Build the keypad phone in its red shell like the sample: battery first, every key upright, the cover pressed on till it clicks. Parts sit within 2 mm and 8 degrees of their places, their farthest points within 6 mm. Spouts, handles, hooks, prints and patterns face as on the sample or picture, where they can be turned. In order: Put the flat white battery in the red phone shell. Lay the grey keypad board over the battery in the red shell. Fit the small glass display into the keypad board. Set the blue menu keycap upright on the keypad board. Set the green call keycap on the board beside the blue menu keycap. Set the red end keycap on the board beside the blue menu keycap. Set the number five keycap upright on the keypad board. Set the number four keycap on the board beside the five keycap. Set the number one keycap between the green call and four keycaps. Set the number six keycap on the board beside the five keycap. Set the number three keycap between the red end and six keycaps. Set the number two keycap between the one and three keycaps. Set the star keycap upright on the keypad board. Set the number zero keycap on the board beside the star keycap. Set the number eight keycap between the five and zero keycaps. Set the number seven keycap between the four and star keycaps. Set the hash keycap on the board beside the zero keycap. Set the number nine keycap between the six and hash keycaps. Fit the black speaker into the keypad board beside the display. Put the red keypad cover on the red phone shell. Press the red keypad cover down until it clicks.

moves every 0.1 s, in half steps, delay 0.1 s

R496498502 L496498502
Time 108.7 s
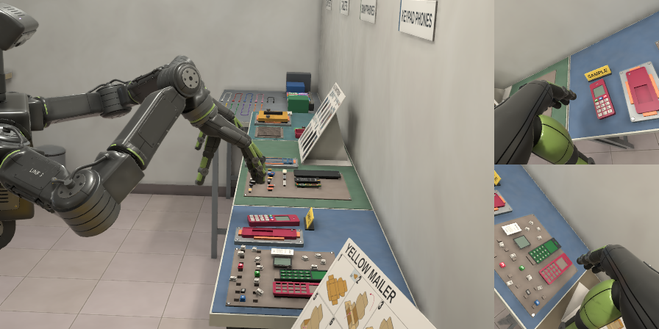C514 R492592579500600500595500531096t515488623i521606624m504606625r487607622l472604602e435588520 L484600694500600500405500469096t515512623i521394624m504394625r487393622l472396602e405579733

Rm500498500
Ri498500500m500481499r500489501l500498501
Ri496500500m500456485r500458494l502476507
Ri495500500m502444462r502436467l506446496
Rm502457456r503447447l507438468
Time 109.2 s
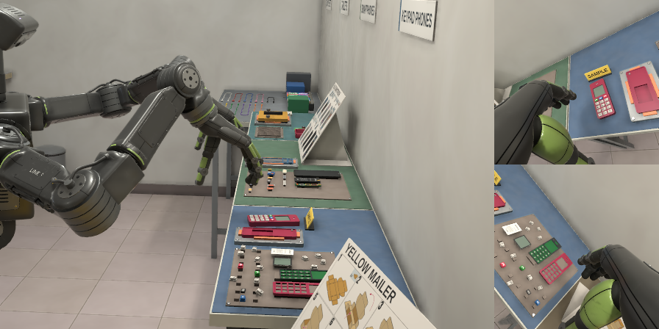C514 R492592579500600500595500531087t515488623i518605624m504574618r487579621l473591608e435588520 L484600694500600500405500469096t515512623i521394624m504394625r487393622l472396602e405579734

Ri498500500m502481467r502475452l504460454
Rm501495486
Rm500498493l501500485
Rt500501500i499499500m500500495r500500498l501500494
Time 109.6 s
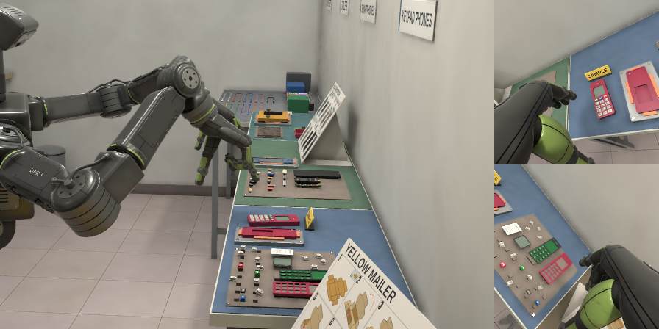C514 R492592579500600500595500531072t515488623i516605624m506544579r490540568l478539564e435588520 L484600694500600500405500469096t515512623i521394624m504394625r487393622l472396602e405579734

Rt500511501i499489501l501500496 L494498504
Rt500512501 L486498510
Rt500514499i500485496 L464498526
Rt500512494i500487489 L441498547
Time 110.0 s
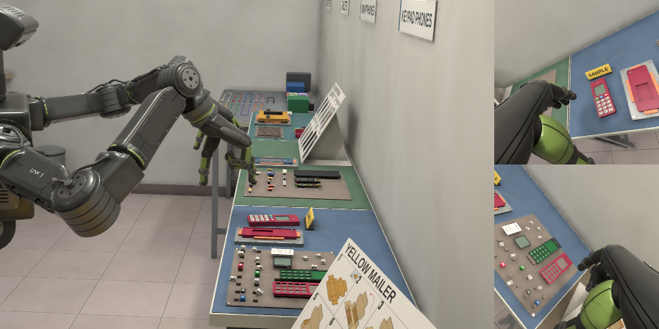C514 R492592579500600500595500531056t515498624i515595625m506544574r490540567l479539560e435588520 L482600695500600500405500469096t515512623i521394624m504394625r487393622l472396602e404580735

R496496502t500513486i501486483 L423498563
Rt500511484i501489486 L415498569
Rt501510488i501497493 L411498571
Ri501497498 L411498571e405504555
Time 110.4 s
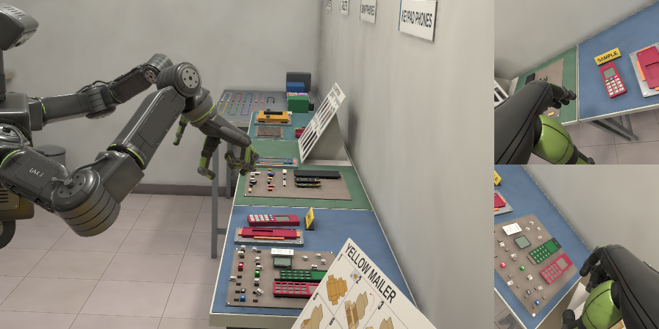C514 R492592579500600500595500531031t516514610i516577608m506544574r490540567l479539560e435588520 L466600708501600500405501469096t515512623i521394624m504394625r487393622l472396602e391582746

Ri500498500 L413498569
Rt500501499i501496499r500500499 L411498571
Rt500504499i501493498m500500498r500500497l500500498 L415498567
Rt500501500i500500501m500499500r500501500l501500500 L419498563
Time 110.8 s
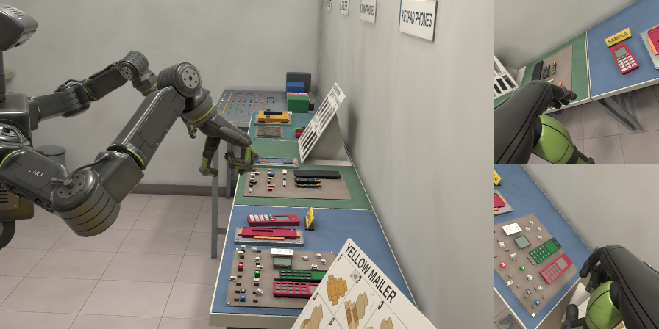C514 R492592579500600500595500531025t516519606i517574607m506544574r490540566l479539560e435588520 L447600724501600500405501469096t515512623i521394624m504394625r487393622l472396602e369583757

Rt500499500i499502501m500500501l500500501 L439498549
Rt500498500r500500501l500500501 L462498529
L484500512
hold
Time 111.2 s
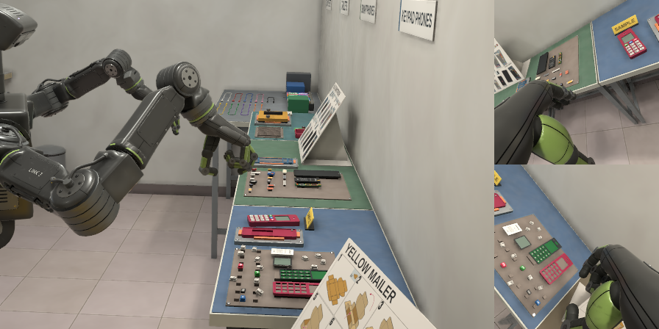C514 R492592579500600500595500531025t516519606i516575608m506544574r490540566l478539560e435588520 L436601733501600500405501469096t515512623i521394624m504394625r487393622l472396602e352584760

hold
hold
L496496500
hold
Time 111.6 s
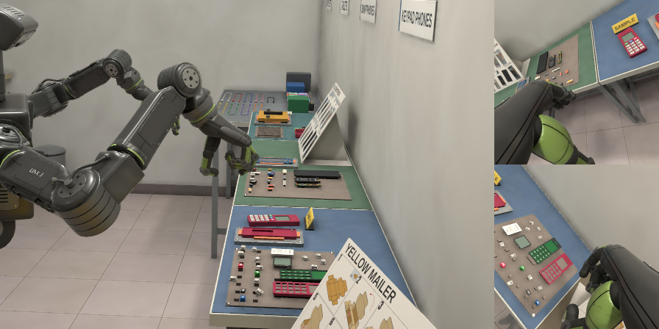C514 R492592579500600500595500531026t516519606i516575608m506544575r490540566l478539560e435588520 L436601733500600500405500469096t515512623i521394624m504394625r487393622l472396602e351584761

hold
R496496500 L496496500
hold
R496496500 L496496500
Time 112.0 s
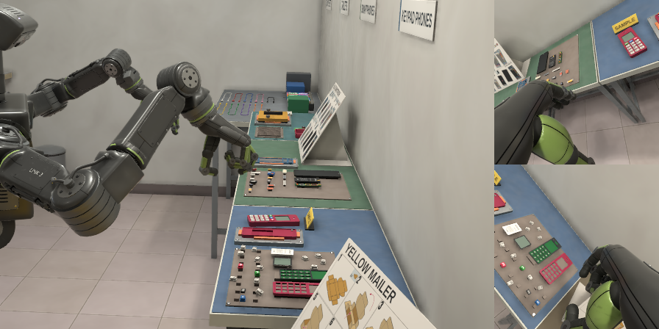C514 R492591579500600500595500531026t516519606i516575608m506544575r490540566l478539560e435588520 L436600733500600500405500469096t515512623i521394624m504394625r487393622l472396602e351584761

hold
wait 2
R498490498e500492500 L498490498e500490500
R498476498e500476500 L498476498e500474500
R498462500e500464500 L498462500e500464500
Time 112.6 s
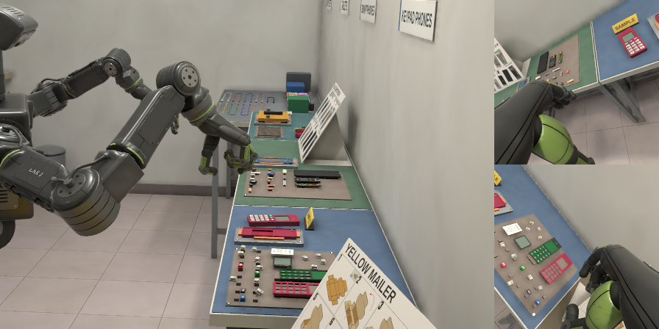C514 R492591579500600500595500531026t516519606i516575608m506544575r490540566l478539560e435587520 L435599733500600500405500469096t515512623i521394624m504394625r487393622l472396602e351583761

R498460500e500462500 L498462500e498462500
R498470500e500470500 L498470500e500470500
R498486500 Le500484500
hold
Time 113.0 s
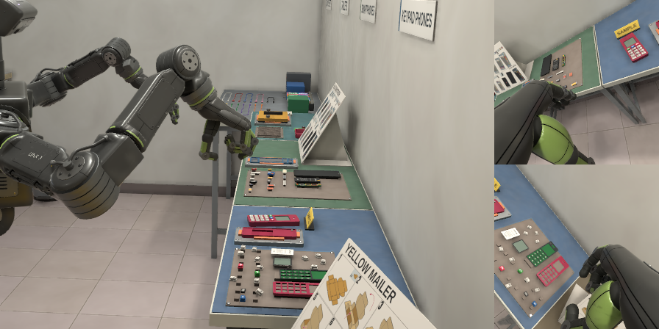C514 R492583579500600500595500531026t516519606i516575608m506544575r490540566l478539560e435580520 L436592733501600500405500469096t515512623i521394624m504394625r487393622l472396602e351575761

hold
hold
hold
hold
B506501500
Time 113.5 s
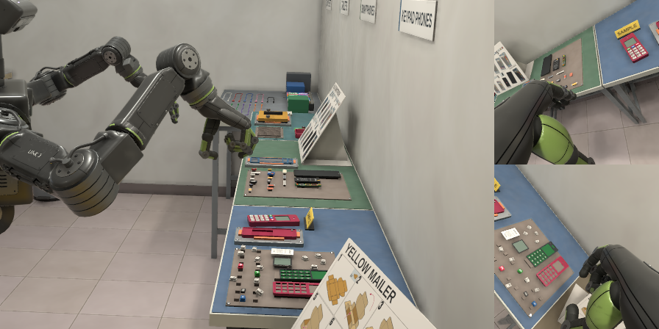C514 R492583579500600500595500531026t516519606i516575608m506544575r490540566l478539560e434579520 L435592733500600500405500469096t515512623i521394624m504394625r487393622l472396602e351575761

B517503500
B529505500
B539506500
B547507500
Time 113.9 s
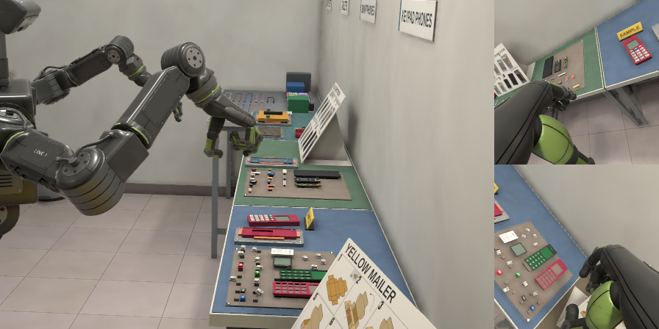C514 R496582581501600500595499531026t516519606i516575608m506544575r490540566l478539560e440579523 L439591735501600500405501469096t515512623i521394624m504394625r487393622l472396602e356575764

B551508500
B551508500
B548508500
B542507500
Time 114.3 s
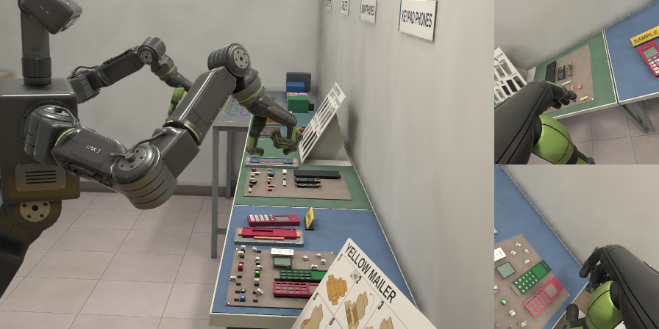C514 R517583592500600500595501531026t516519606i516575608m506544575r490540566l478539560e459579533 L461592746500600500405500469096t515512623i521394624m504394625r487393622l472396602e376575773

B534506500
B523504500
B511502500
hold
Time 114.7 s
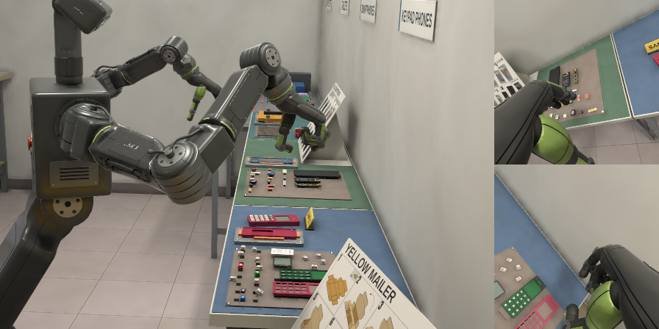C514 R531583599500600500595501531026t516519606i516575608m506544575r490540566l478539560e473579540 L474592754500600500405500469096t515512623i521394624m504394625r487393622l472396602e389575781

hold
hold
hold
hold
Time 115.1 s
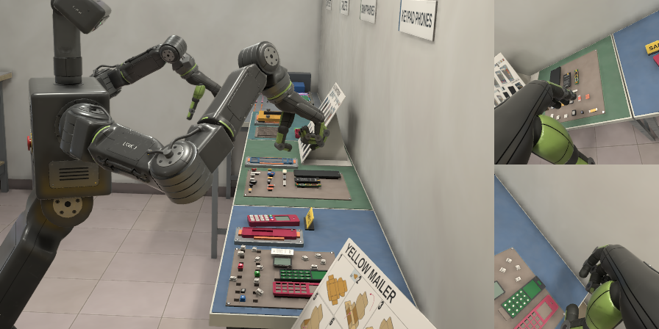C514 R529582598500600500595500531026t516519606i516575608m506544575r490540566l478539560e473579540 L473591753501600500405501469096t515512623i521394624m504394625r487393622l472396602e389575781

hold
hold
hold
hold
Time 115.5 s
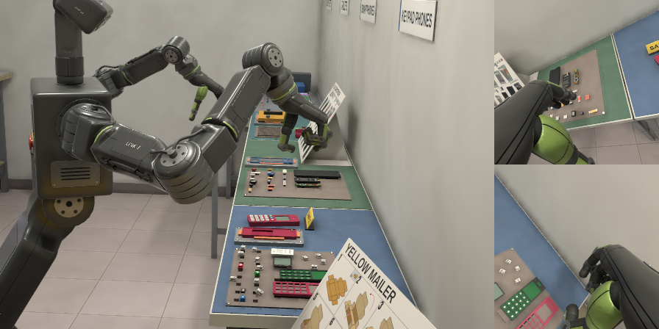C514 R531583599500600500595500531026t516519606i516575608m506544575r490540566l478539560e473579541 L475592754500600500405500469096t515512623i521394624m504394625r487393622l472396602e390575781

hold
hold
R500500506502500500500
R500500512506498500500
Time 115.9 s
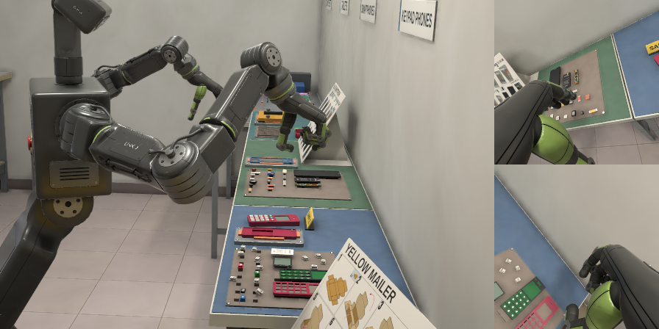C514 R530583599500600500595500531026t516519606i516575608m506544575r490540566l478539560e473579541 L474592753500600500405500469096t515512623i521394624m504394625r487393622l472396602e389575781

R498502520510498502500
R496502526514498502500e500500500
R496502534518498504500e500498500
R497502540524498504500e498500498
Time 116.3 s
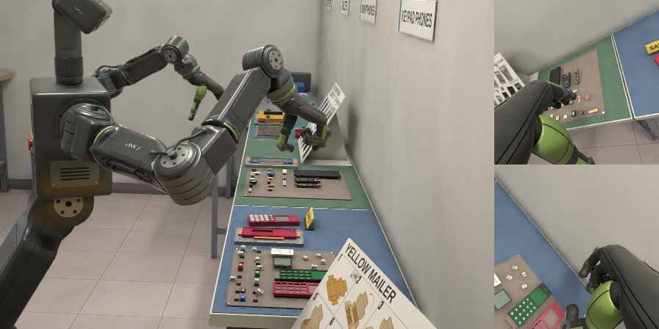C514 R531584604499600507595499532026t516519606i516575608m506544575r490540566l478539560e474580541 L474592753500600500405500469096t515512623i521394624m504394625r487393622l472396602e389575781

R497504546528498506500e498504498
R493502550530498508500e498504498
R491498558536500511500e498500498
R489496562540500513500e498502498
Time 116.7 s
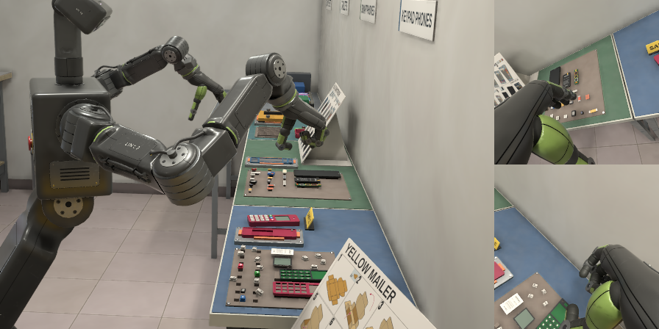C514 R530585614494596526594497533026t516519606i516575608m506544575r490540566l478539560e473580540 L474592753500600500405500469096t515512623i521394624m504394625r487393622l472396602e390575781

R487492564544502515500e496504496
R487488564548504519500e496504496
R487482562552504525500e496504496
R487476560554506529500e496506496
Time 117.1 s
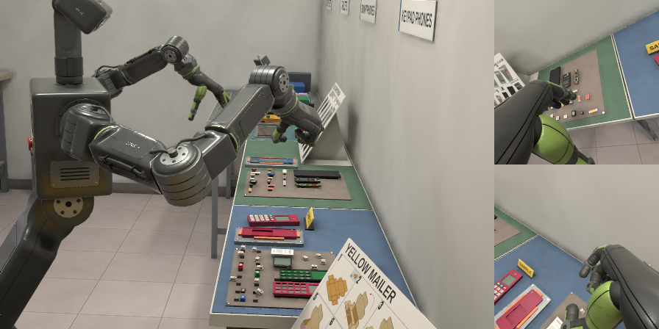C514 R527583630483582555595498531026t516519606i516575608m506544575r490540566l478539560e473580540 L474592753500600500405500469096t515512623i521394624m504394625r487393622l472396602e389575781

R491470556558510533500e496506496
R495464550561512537500e496506496
R503460540563514541500e496506496
R512456530567516547500e498508500
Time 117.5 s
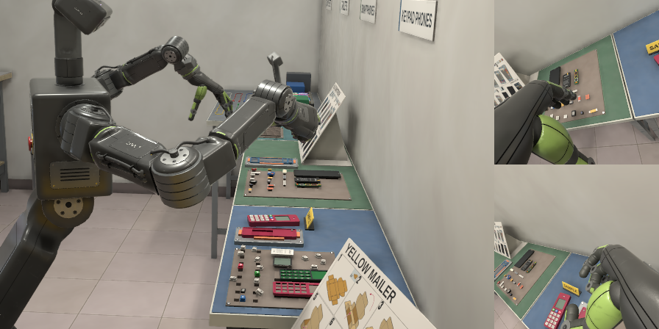C514 R525576643472546584596510526026t516519606i516575608m506544575r490540566l478539560e472581539 L474592753500600500405500469096t515512623i521394624m504394625r487393622l472396602e390575781

R524458516569520551500e498506500
R536460501569524553500e494504494
R548468487569526557500e496506496
R558474471571528559500e498508500
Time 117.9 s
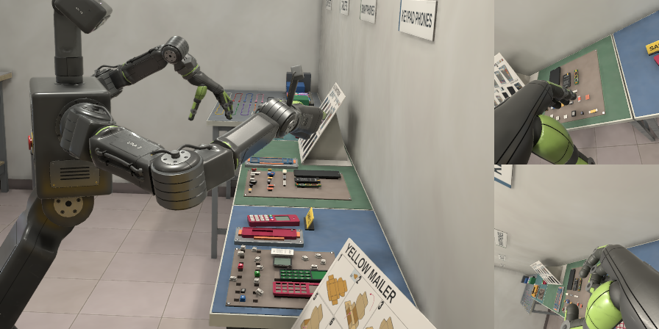C514 R531565648479489597591534523026t516519606i516575608m506544575r490540566l478539560e471582539 L474592753500600500405500469096t515512623i521394624m504394625r487393622l472396602e389575781

R563488461573530565500e500506502
R552502469567522567500e504506504
R530510494555508563500e510508510
R516516510545500559500e514506514 L498498500
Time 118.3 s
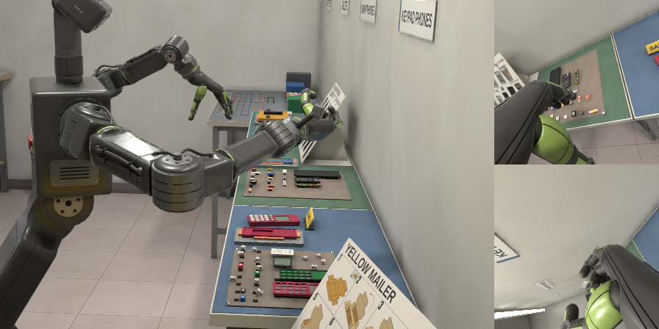C514 R545560641514440579573560532026t516519606i516575608m506544575r490540566l478539560e471584539 L474592753500600500405500469096t515512623i521394624m504394625r487393622l472396602e389575781

R510520518541496559500e516510518
R510530518539496561500e514512516
R508538520535498562500
R504550522533498564500
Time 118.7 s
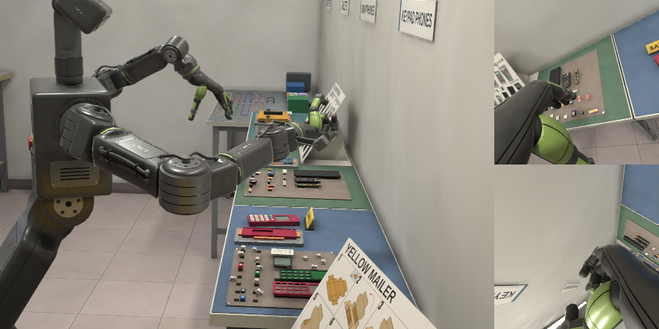C514 R550565643544431558542573554026t516519606i516575608m506544575r490540566l478539560e474586542 L474592753500600500405500469096t515512623i521394624m504394625r487393622l472396602e389575781

R500554524529498564500e514510518
R494560526525498564500e514508518
R488564528521498564500e514506518
R480566530519498564500e512508516
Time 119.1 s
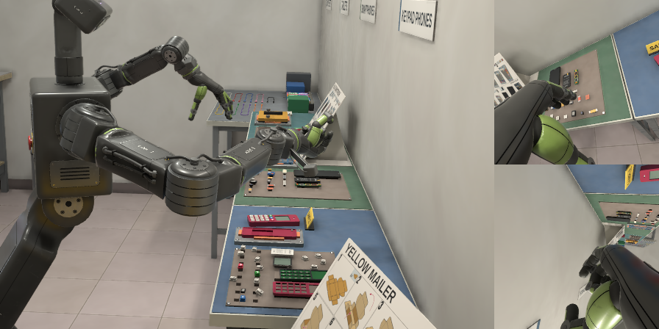C514 R551578648572448546506571571026t516519606i516575608m506544575r490540566l478539560e477587545 L474592753500600500405500469096t515512623i521394624m504394625r487393622l472396602e389575781

R472568530517498564500e512504516
R470568526515500566500e512502516
R482566512515508572500e510506514
R498568490515522580500
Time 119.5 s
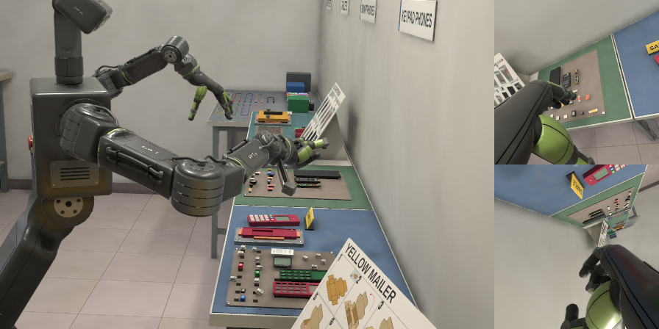C514 R548594654589482542474556579026t516519606i516575608m506544575r490540566l478539560e479589548 L474592754500600500405500469096t515512623i521394624m504394625r487393622l472396602e389575781

R508568468513536588500
R505564458513544590500
R491556460513544588500
R478546466511540584500e506506510
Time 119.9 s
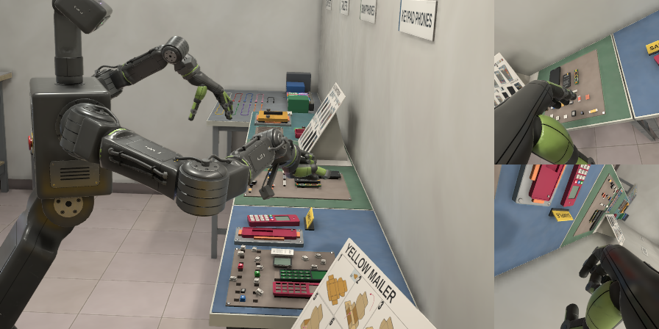C514 R549611649590538521468527591026t516519606i516575608m506544575r490540566l478539560e481589551 L474592754500600500405500469096t515512623i521394624m504394625r487393622l472396602e389575781

R468536472509536578500e506506510
R460528477507532572500e506506510
R458518483507530564500e506504510
R456510487505526558500e506502510
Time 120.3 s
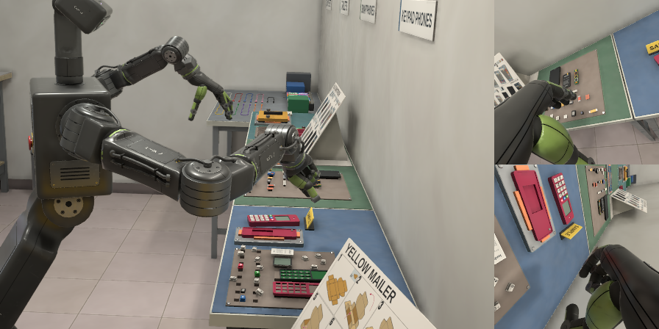C514 R541622642557582505485505599026t516519606i516575608m506544575r490540566l478539560e482590553 L474592754500600500405500469096t515512623i521394624m504394625r487393622l472396602e389575781

R458504489503520552500e506502510
R462498491501516546500
R466496492501514538500
R470494494500512530500
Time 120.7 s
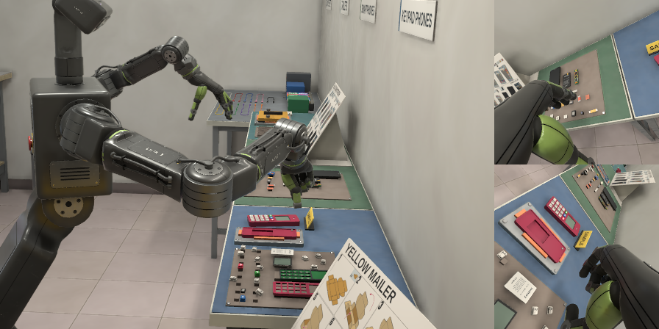C514 R531624640521598500500500600026t516519606i516575608m506544575r490540566l478539560e483590554 L474592753500600500405500469096t515512623i521394624m504394625r487393622l472396602e389575781

R476494494500508524500
R482494496500506518500
R488494498500504512500
R494496498
